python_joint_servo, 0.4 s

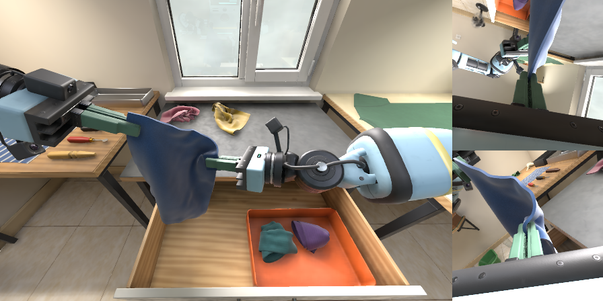R joints 138 41 -113 127 -29 -13 -42, 478 31 355, 30 93 -19, 88 -35 -31, 3. L joints 130 70 -73 121 135 -52 -35, 454 158 467, 13 -88 -45, 99 15 0, 3. Torso joints 259. Base. Head 0 43. Camera 241 0 611, 73 0 -68, 0 -100 0
right.servo_j([2.401, 0.724, -1.964, 2.212, -0.504, -0.228, -0.729])
right.gripper.move(0.003)
left.servo_j([2.274, 1.225, -1.268, 2.110, 2.363, -0.909, -0.612])
left.gripper.move(0.003)
torso.move(0.259)
base.move(0.000, 0.000, 0.000)
head.move(-0.001, 0.750)

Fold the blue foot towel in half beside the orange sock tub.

right.servo_j([2.466, 0.768, -1.967, 2.190, -0.504, 0.027, -0.711])
right.gripper.move(0.001)
left.servo_j([2.217, 1.276, -1.265, 2.162, 2.376, -0.889, -0.672])
left.gripper.move(0.000)
